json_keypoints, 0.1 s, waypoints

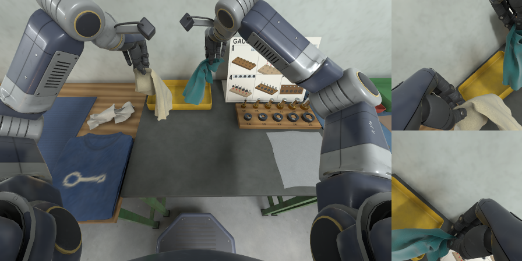R 632 -51 289, 14 0 -99, 98 14 14, 0, tips 15 36 125, 23 50 126, 3 51 127, -12 46 122, -28 49 110. L 539 163 311, 15 0 -99, -98 14 -15, 0, tips 16 -36 125, 22 -50 126, 3 -51 125, -13 -47 122, -28 -49 109. Base. Head 0 54. Camera 107 1 581, 58 0 -82, 0 -100 0
{"right": {"points": [615.1, -51.5, 407.6, 622.1, -52.6, 287.4, 641.7, -49.9, 290.2], "thumb": [15.1, 36.0, 125.4], "index": [22.8, 50.1, 125.6], "middle": [3.5, 50.6, 126.8], "ring": [-12.0, 46.5, 121.9], "little": [-28.1, 49.0, 109.6]}, "left": {"points": [520.9, 163.2, 430.1, 528.9, 164.2, 309.9, 548.4, 161.5, 312.9], "thumb": [16.0, -36.2, 124.7], "index": [21.9, -50.3, 125.6], "middle": [3.4, -51.3, 125.1], "ring": [-12.7, -46.7, 121.8], "little": [-27.9, -48.5, 109.5]}, "base": [0.0, 0.0, 0.000], "head": [0.001, 0.950]}

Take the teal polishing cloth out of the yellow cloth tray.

{"right": {"points": [574.6, -66.1, 407.7, 574.2, -67.3, 287.3, 594.0, -64.5, 288.8], "thumb": [17.1, 60.8, 116.0], "index": [19.9, 37.4, 120.5], "middle": [4.6, 41.4, 122.0], "ring": [-12.0, 46.4, 121.9], "little": [-28.0, 48.9, 109.6]}, "left": {"points": [519.9, 162.5, 429.9, 528.6, 163.7, 309.8, 548.2, 161.0, 312.9], "thumb": [16.7, -56.0, 117.2], "index": [20.0, -38.8, 120.7], "middle": [4.1, -46.7, 122.9], "ring": [-12.7, -46.6, 121.8], "little": [-27.7, -49.4, 109.4]}, "base": [-0.2, 0.5, -0.001], "head": [-0.005, 0.948]}
